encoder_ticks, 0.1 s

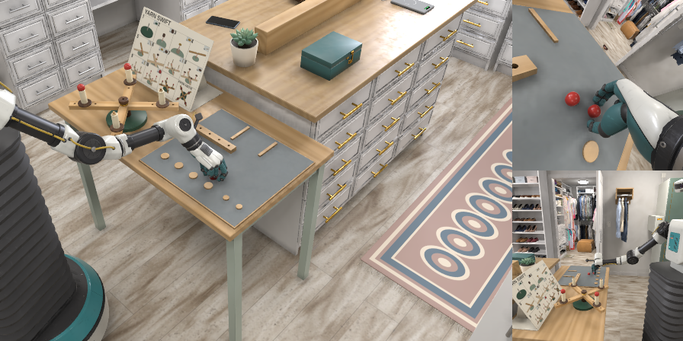R joints 29 29 48 -11 -68 75, 466 -609 824, 0 0 -100, 10 -100 0, 39, tips 15 20 124, 24 74 125, 6 74 125, -10 41 66, -22 39 60. Torso joints 407. Base. Camera -651 -1319 2088, 65 32 -69, 45 -89 2
2380,2381,2590,1927,1280,2904,39,15,20,124,24,74,125,6,74,125,-10,41,66,-22,39,60,407,0,0,2048

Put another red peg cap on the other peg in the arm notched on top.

2380,2381,2589,1926,1281,2905,29,15,26,124,24,69,125,6,70,125,-10,41,66,-21,39,60,407,0,0,2048
